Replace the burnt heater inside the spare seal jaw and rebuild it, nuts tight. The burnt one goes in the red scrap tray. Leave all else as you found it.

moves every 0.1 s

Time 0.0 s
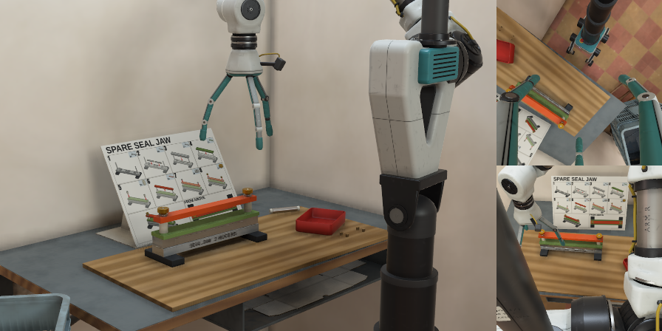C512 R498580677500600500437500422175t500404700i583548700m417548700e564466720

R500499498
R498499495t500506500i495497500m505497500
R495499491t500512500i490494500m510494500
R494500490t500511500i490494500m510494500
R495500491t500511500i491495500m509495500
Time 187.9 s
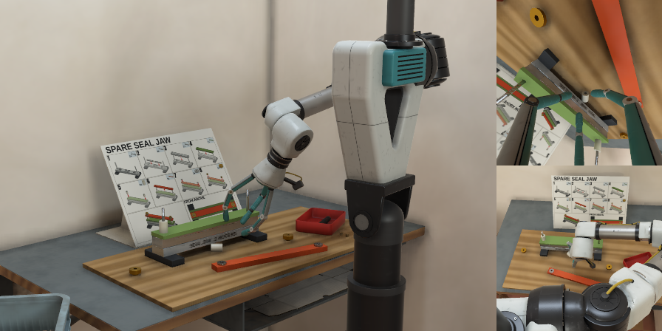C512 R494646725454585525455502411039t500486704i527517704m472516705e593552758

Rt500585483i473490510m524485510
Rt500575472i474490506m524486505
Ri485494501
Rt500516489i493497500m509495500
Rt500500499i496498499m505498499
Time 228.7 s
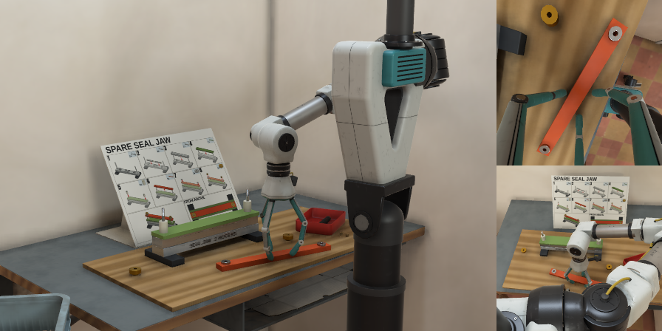C512 R519661709500600500550500414059t500464699i531518699m469518699e584553757

R500510498
hold
hold
Rt500502500i498499500m502499500
Rt500508500i493497500m507496500
Rt500511500i490495500m510494500
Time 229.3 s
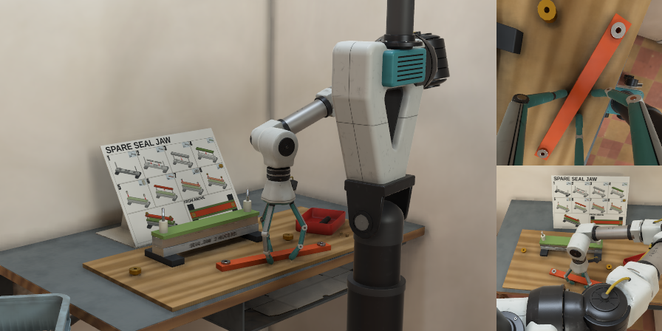C512 R519663709500600500550500414054t500467699i529516699m470517699e584554757

Rt500510500i491495500m510494500
Rt500503499i498499499m503498499
Rt500509497i492495497m509495496
R501500498t500516495i483489494m517490493
Rt500518495i483489494m517490494
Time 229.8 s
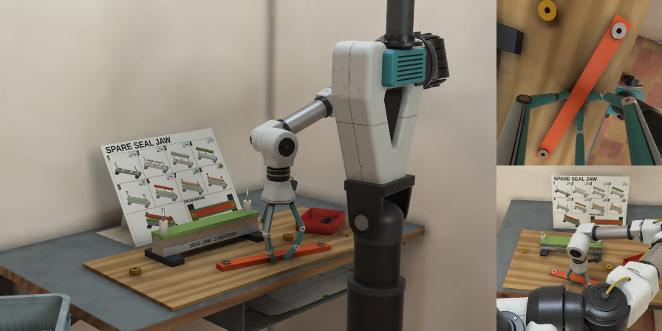C512 R519663709500600500550500414035t500471699i518512697m482512697e584554757

Rt500523494i486488495m513488496
Rt500524494i492487496m507487497
Rt500522494i494486496m505486497
Rm505485497
Ri495485496m504485496
hold
Ri496484496m503484496
R500497499
R500493499i497484497m502484497
R500487499
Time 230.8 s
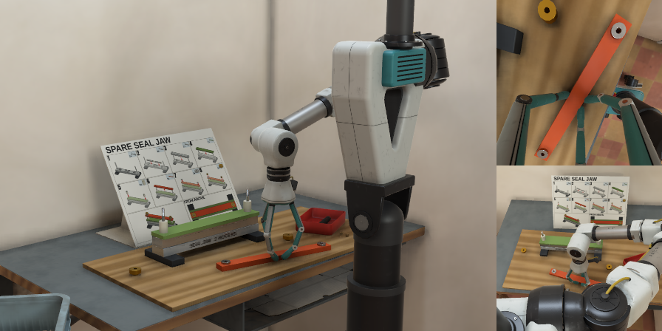C512 R519663709500600500550500414027t500471699i511510696m489510696e584554757

R500482499i497484497m501484498
R500480498
R500480498i499483497m500484497
R500483498e504490502
hold
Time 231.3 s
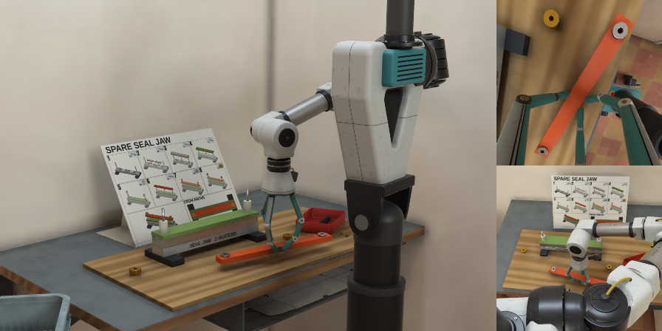C512 R519657709500600500550500414027t500471699i511510697m488510697e585551758

hold
hold
hold
R499492499
R498484499
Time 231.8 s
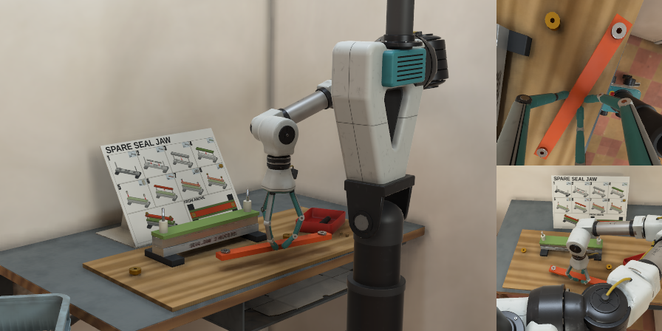C512 R519656709500600500550500414027t500471699i511510697m488509697e585550758

R494472502500499500500
R488462505500498500500
R475455511500496500500
R463453517500495500500
R452453522500494500500e479478499
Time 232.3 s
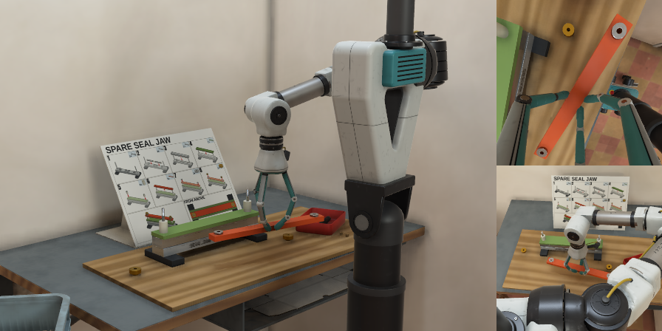C512 R513642712500600500553500415027t500471699i511510697m488509697e584544758

R446454525500493500500e473480497
R443455526501493500500e470479496
R443456526501493500500e468483494
R444457526501493501500e469484493
R447458525500493501500e469484492
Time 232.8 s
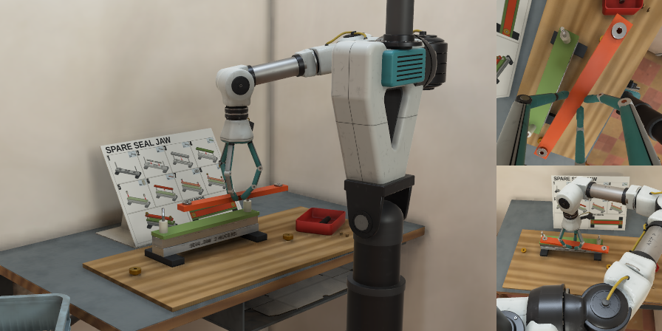C512 R493627722501600500560499420027t500470699i511510697m488509697e571537756

R453464521500494501500
R461472518500494501500
R472489512501495501500
R482505508501495501500t500525493i500484497
R490517503
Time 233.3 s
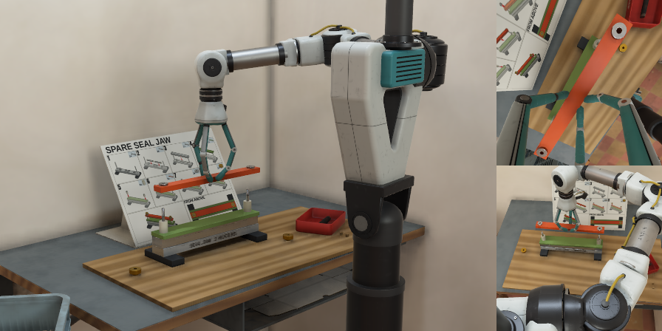C512 R475618731500600499567499426027t500470699i511509697m488509697e561534753

R496523501
R499521500
R500516498
R500508498
hold
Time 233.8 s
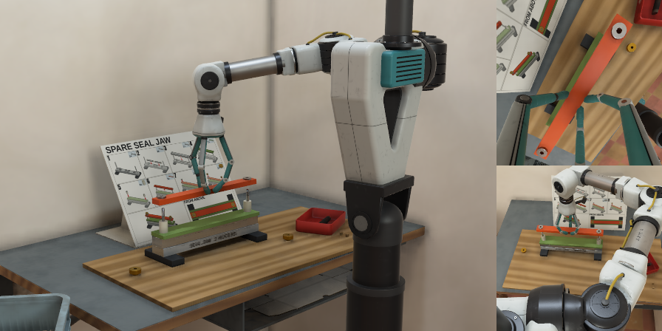C512 R474626731500600500568500427027t500471699i511510697m488509697e559538753

hold
hold
hold
R502501498501499501500
R502505499501499502500
R503508499
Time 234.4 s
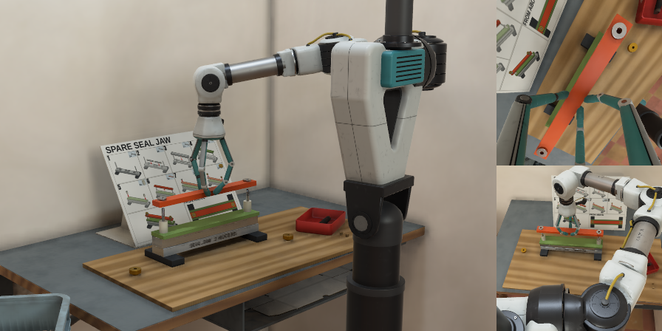C512 R474627731499600500569500427027t500471699i511510697m488509697e560538753

R502508499
hold
R500501498
hold
R500498498m499485498
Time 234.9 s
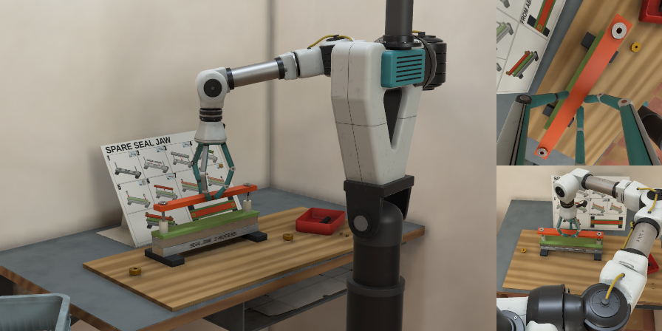C512 R475630731498600500569501428027t500471699i511510697m488509697e560540753

hold
hold
hold
R500498498
R500501498
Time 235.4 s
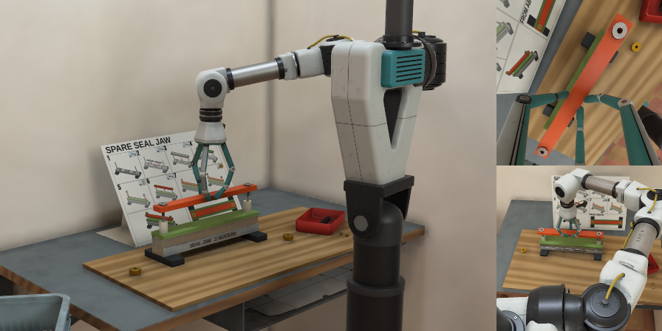C512 R475630731498600500569501427027t500471699i511510697m488509697e560540753

R500504498
R500506499
R500506499
hold
R501501498
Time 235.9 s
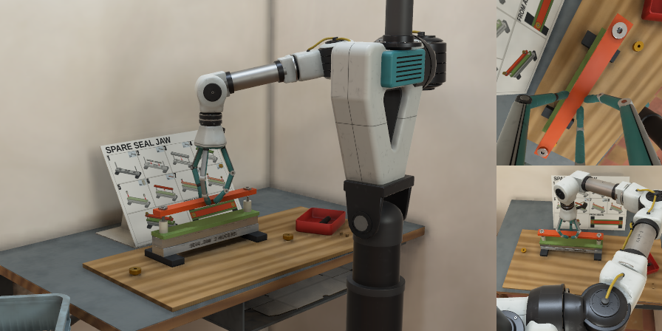C512 R474633732498600500569501427027t500471699i511510697m488509697e560541753

hold
hold
hold
R500497498499500500500
R500498498
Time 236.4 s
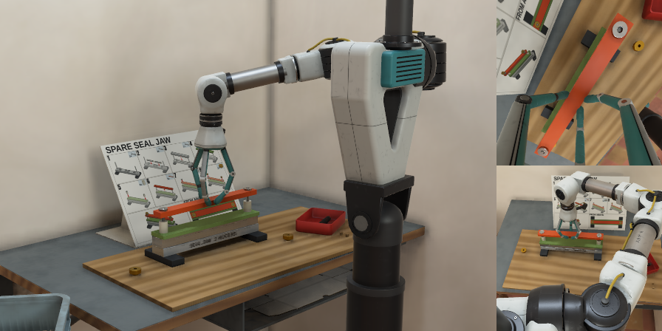C512 R475633731498600500569501427027t500471699i511510697m488509697e560541753

R500500499499500501500
R500503499
R500503499
hold
hold
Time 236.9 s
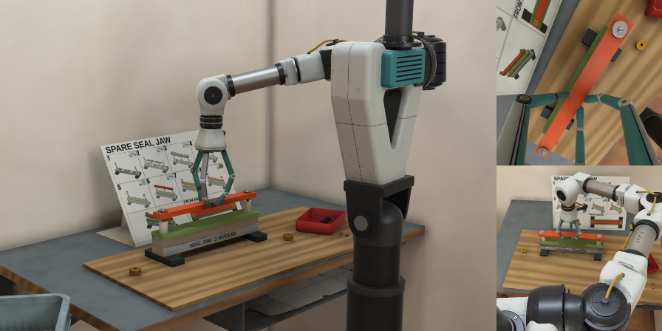C512 R474635731498600499569501427027t500471699i511510697m488509697e561542753

hold
hold
R501500498
R500503498
R500505498
R500506498t500519495i500488498m500489498
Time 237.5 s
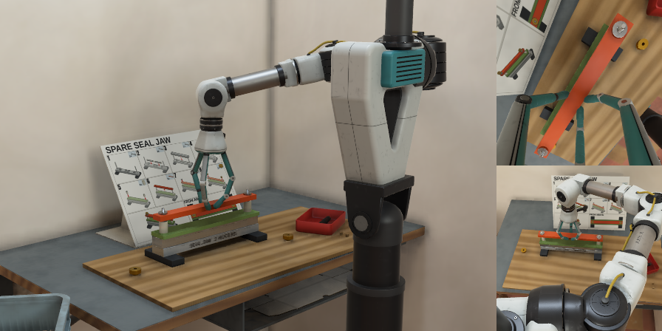C512 R474636731498600499569501428027t500471699i511510697m488509697e560543753

Rt500507499i500496500m500496500
R501499498500500500500t500499500i501500500m499500500
Rt500499500i501500500m498500500
Rt500499500i502501500m497501500
R500498499t500499500i503501500m497501500
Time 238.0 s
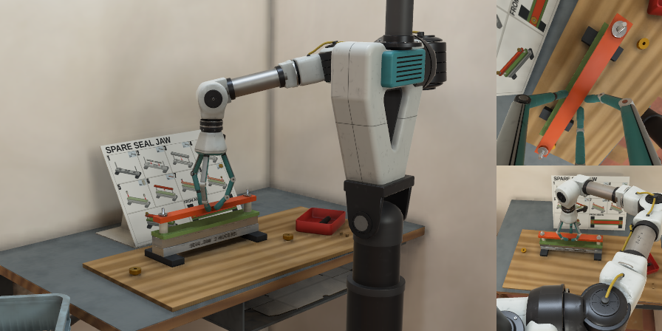C512 R475637731498600499569501428032t500468700i512511697m486511697e560543753

Rt500495500i508503501m493503501
Rt500491499i515506501m486506501
Rt500494500i514506502m487506502
Rt500499500
R500496499t500503501i504501501m496501501
